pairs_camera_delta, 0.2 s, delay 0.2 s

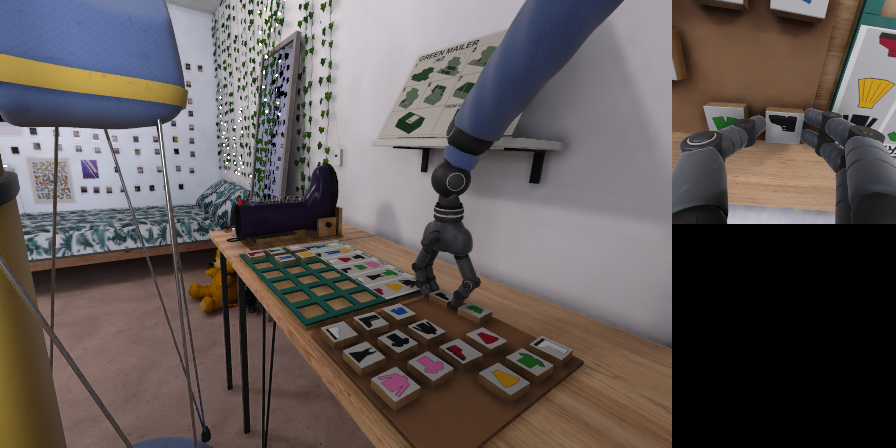R 249 158 713, 5 95 29, -59 -21 78, 46, tips 0 -35 176, 15 35 178, -15 34 178. Camera 1083, 4 -97 -23

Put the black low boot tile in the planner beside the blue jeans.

position x=+1 y=-7 z=-2 rotation rx=-0.1 ry=+0.0 rz=-0.2 grip=-17 thumb thumb_x=+0 thumb_y=+22 thumb_z=-6 index index_x=+0 index_y=-19 index_z=-4 middle middle_x=+0 middle_y=-18 middle_z=-4
